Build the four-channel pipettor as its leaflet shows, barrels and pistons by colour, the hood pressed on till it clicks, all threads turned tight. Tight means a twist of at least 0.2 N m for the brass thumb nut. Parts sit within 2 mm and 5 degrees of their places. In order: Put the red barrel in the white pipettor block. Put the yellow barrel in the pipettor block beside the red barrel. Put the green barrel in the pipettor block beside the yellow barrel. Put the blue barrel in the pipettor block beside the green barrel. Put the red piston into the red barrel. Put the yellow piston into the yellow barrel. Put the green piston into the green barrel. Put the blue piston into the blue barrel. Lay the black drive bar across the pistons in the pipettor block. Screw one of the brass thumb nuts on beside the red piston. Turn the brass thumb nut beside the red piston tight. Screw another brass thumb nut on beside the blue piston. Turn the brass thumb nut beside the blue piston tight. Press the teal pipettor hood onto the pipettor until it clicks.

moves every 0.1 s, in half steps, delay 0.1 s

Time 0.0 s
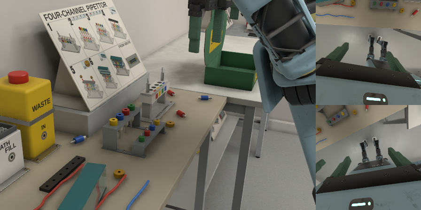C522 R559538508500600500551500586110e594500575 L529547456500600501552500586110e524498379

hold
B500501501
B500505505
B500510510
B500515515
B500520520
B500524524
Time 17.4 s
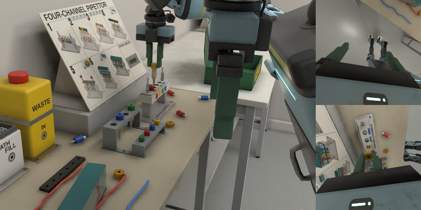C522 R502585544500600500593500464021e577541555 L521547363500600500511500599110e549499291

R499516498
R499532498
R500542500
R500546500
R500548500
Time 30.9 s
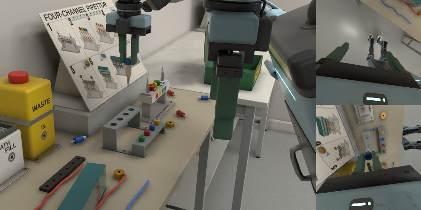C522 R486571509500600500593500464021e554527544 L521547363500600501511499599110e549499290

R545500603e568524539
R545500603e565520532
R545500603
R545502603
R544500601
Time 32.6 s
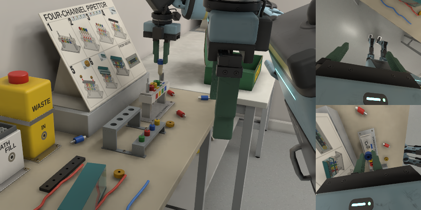C522 R507585556500600500593500464021e583544556 L521547363500600500511500599110e549498291

R495516498
R497534499
R500546500
R500552500
R500552500
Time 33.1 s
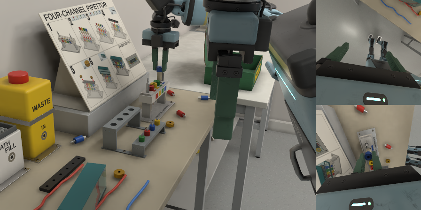C522 R506596556500600500593500464021e583546556 L521547363500600500511500599110e549498291

R500546500
R500532500e502500499
R500518500
R500506500500500500517
R500504500
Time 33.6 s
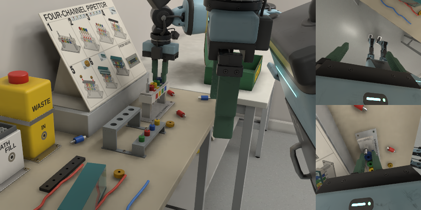C522 R506602556500600500593500464031e584547557 L521547363500600500511500599110e549498290

hold
R500500500
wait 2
R500474500500500500494
R498446496
R496430476
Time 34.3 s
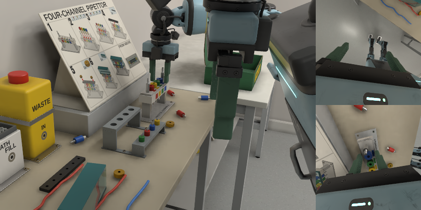C522 R506598556500600500593500464032e583546557 L521547363500600500511500599110e549498290

R493432451
R491456423e480476496 Le500502500
R487484405
R488498396
R486500392
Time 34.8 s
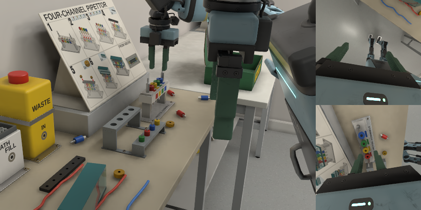C522 R504587538500600501593501464032e578541555 L521547363500600500511500599110e549498291

R486500392
R487500394e453472484
R487500394e449466479
R487500394e442466474
R488506396
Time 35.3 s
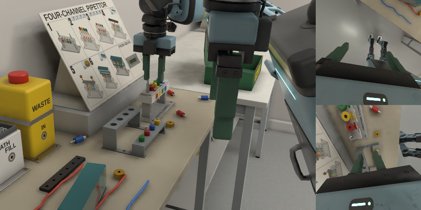C522 R501587509500600501593500464032e563533550 L521547363500600500511500599110e549498291

R489516398498500501500
R490540410
R492564429e445504470
R495580456e460514481
R497578479
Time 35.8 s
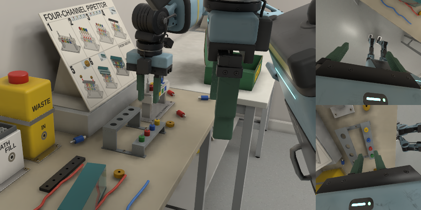C522 R498597486500600501593500464032e548532542 L521547363500600500511500599110e549498291

R499560494
R500534500
R501516502
hold
R500500500
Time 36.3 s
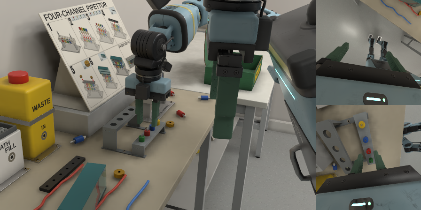C522 R498609485500600500593500464032e546536542 L521547363500600500511500599110e549499291

hold
hold
R500518500
R502534499
R502536499
R500524500500498500500
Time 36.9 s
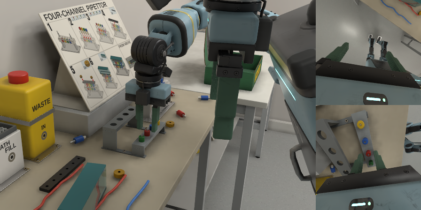C522 R498614484500600500593500464032e545538542 L521547363500600500511500599110e549499291

R500514500
hold
hold
R500498500500500500468
hold
hold
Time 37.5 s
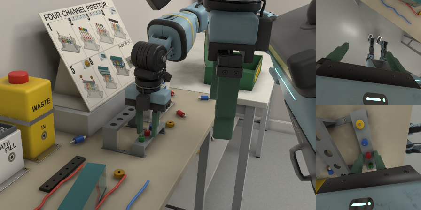C522 R498616484500600500593500464025e545539542 L521547363500600500511500599110e549499291

hold
hold
hold
R500472500
R500440500e512470501
R500412500e516460501
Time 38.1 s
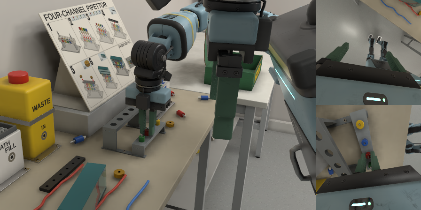C522 R498609485500600500593500464014e546536542 L521547363500600500511500599110e549498291

R500396500e518458501
R499388503e520456500
R500392513
R499414547
R502448581
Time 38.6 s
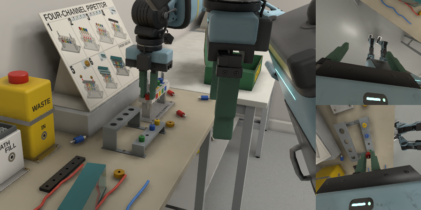C522 R498582489500600500594500465014e553527543 L521547363500600501511499599110e549498291

R501476603500502500500
R501492614e559522533
R502500616
R503500613
R503502613502500499500
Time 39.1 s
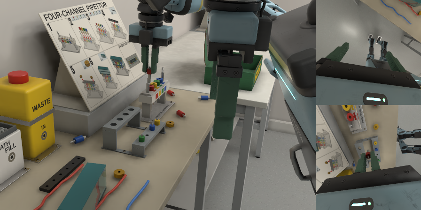C522 R499579515500600499593500464014e568534552 L521547363500600501511499599110e549498290

R502506607
R501528585
R501550555
R500552524
R499538507
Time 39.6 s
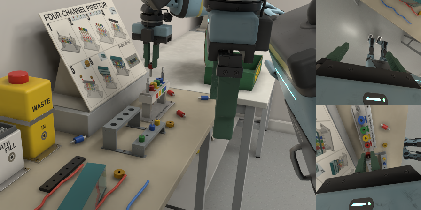C522 R499586537500600500593500464014e574540554 L521547363500600501511500599110e549498290

R500520500e502496499
Re502492499
hold
hold
hold
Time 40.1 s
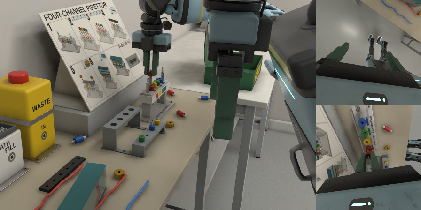C522 R499590537500600500593500464014e574539554 L521547363500600500511500599110e549499291

R501504497
R501510497
R502512499
R500510500
R500506500
hold
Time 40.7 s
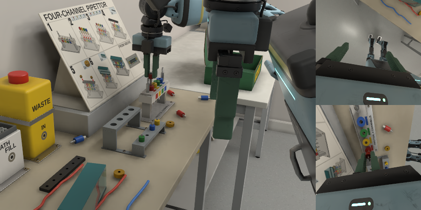C522 R499592537500600500593500464014e574540554 L521547363500600500511500599110e549499291

hold
R500514500
R500526500
R500528500
R500520500
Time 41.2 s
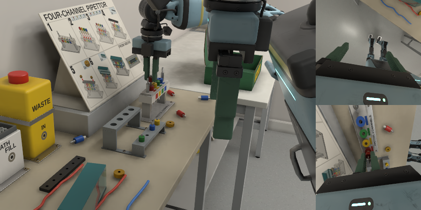C522 R499596537500600500593500464014e574541555 L521547363500600500511500599110e549499291

R500512500
R500506500500500500518
hold
hold
R500500500
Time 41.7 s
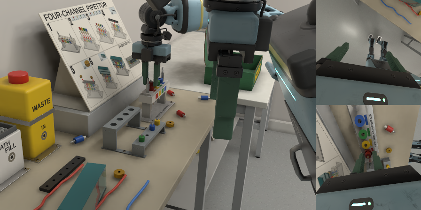C522 R499598537500600500593500464032e574542555 L521547363500600500511500599110e549499291

hold
hold
R501470497
R501444488
R507444453
R514464415
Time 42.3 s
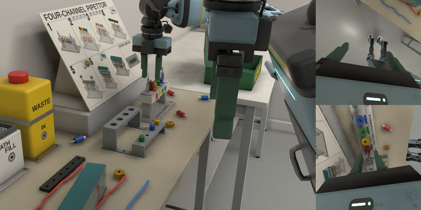C522 R500589530500600500593500464032e574540554 L521547363500600500511500599110e549499291

R516484396
R518504391e470476487
R518534400
R514558415
R510580445
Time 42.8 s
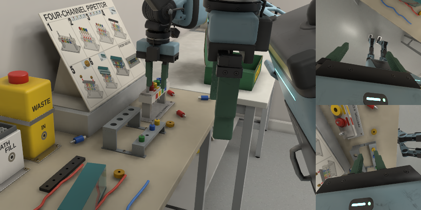C522 R504594506500600501593500464032e566536552 L521547363500600500511500599110e549499291

R505584473
R503568492
R501542497
R500520500
hold
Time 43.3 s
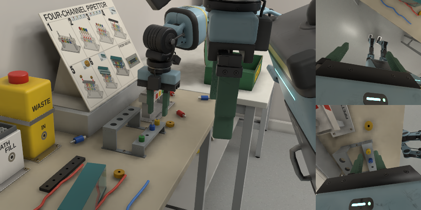C522 R505609502500600500593500464032e563541551 L521547363500600500511500599110e549499291

hold
hold
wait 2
R500518500
R500534500
R500536500
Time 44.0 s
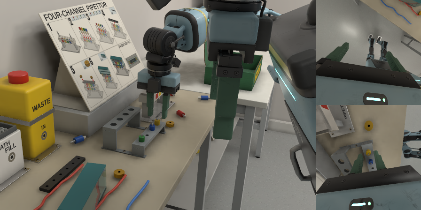C522 R505613502500600500593500464032e562542551 L521547363500600501511500599110e549499291

R497524499e493502499
R500512500500498500500e497498499
Re500498500
hold
R500500500500500500468
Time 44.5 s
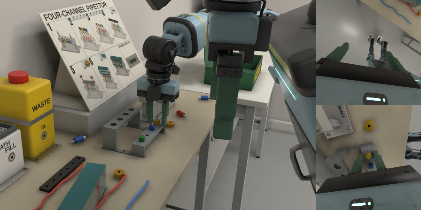C522 R505616502500600500594500465032e562542551 L521547363500600500511500599110e549498291

hold
hold
hold
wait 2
R499476498
R499448498
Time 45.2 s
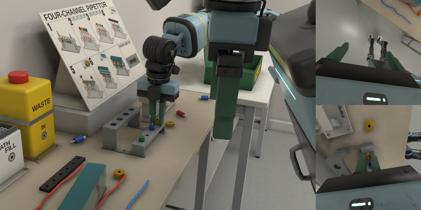C522 R505616502500600500593500464014e562542551 L521547363500600500511500599110e549498291

R500422500
R500408500e513470500
R498398501e510464498
R498398505e509464496
R496410526
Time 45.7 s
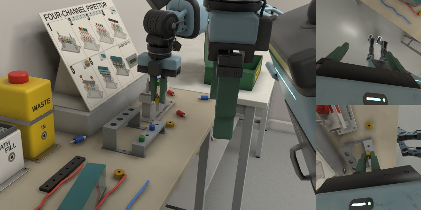C522 R505592502500600500594500465014e565534551 L521547363500600500511500599110e549498291

R495426551
R494456578
R493484596500502500500
R493500604
R492502603
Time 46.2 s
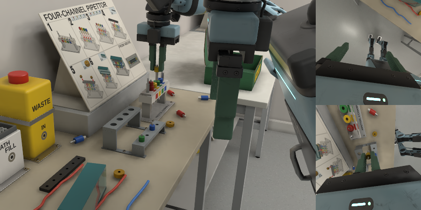C522 R503579520500600499593500464014e573537554 L521547363500600501511499599110e549498290

R493504600
R494510593e515508504
R495534566
R496552535
R500552513
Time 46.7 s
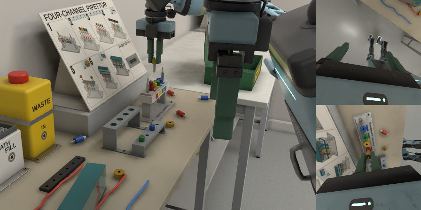C522 R502586543500600500593500464014e577541555 L521547363500600501511500599110e549498290

R499532503
R501516497
hold
R500500500
hold
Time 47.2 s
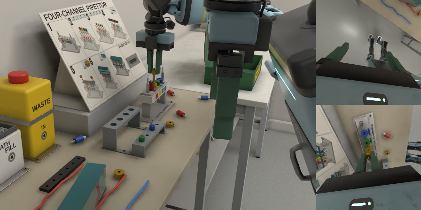C522 R502590544500600500593500464014e578542555 L521547363500600500511500599110e549498291

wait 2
R499504498
R499510498
R500512500
R500508500
R500504500
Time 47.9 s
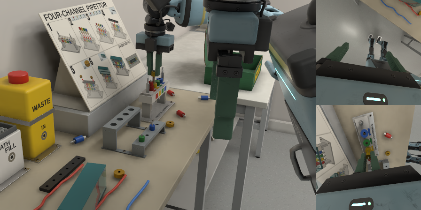C522 R501592543500600500593500464014e578542555 L521547363500600500511500599110e549498291

hold
hold
hold
R500514500
R500528500
R500528500
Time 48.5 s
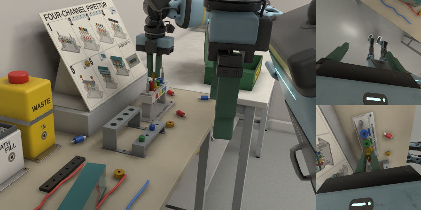C522 R501595543500600500593500464014e578543556 L521547363500600500511500599110e549498291

R500520500
R500512500
R500506500500498500518
hold
hold
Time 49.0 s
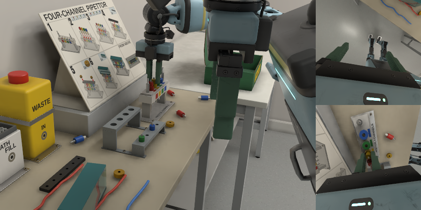C522 R501598543500600500594500465031e578544556 L521547363500600500511500599110e549498291

hold
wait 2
R501472497
R499446489
R494442459e486472493
R492456425e472472491
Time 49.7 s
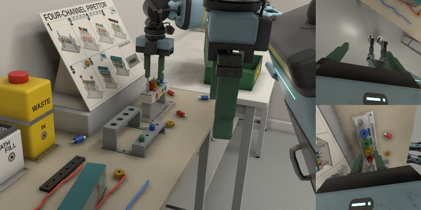C522 R501590540499600500594500465032e577541555 L521547363500600500511500599110e549498291

R490476401e464474488
R489494393
R487500389
R489500389
R489500389e441470472
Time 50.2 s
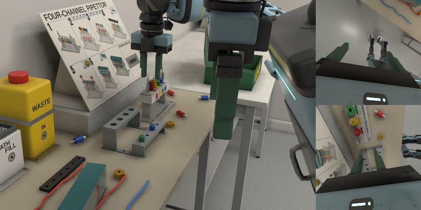C522 R498587515500600500594500465032e564535551 L521547363500600500511500599110e549498291

R489500389e436470465
R489504389e433470460
R489514393e434476457
R489534404
R492560420
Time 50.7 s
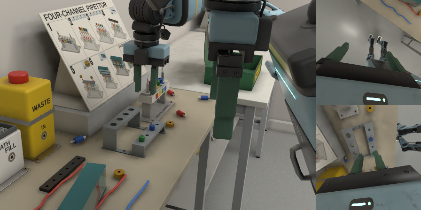C522 R496589485500600500594500465032e546528540 L521547363500600500511500599110e549499291

R496576449
R497582475
R499564492e484522494
R500540500
R500516500
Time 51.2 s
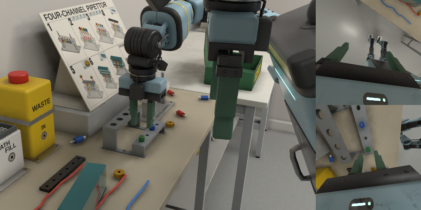C522 R495607476500600500594500465032e538534536 L521547363500600500511500599110e549498291

R501506502
hold
hold
hold
R500518500
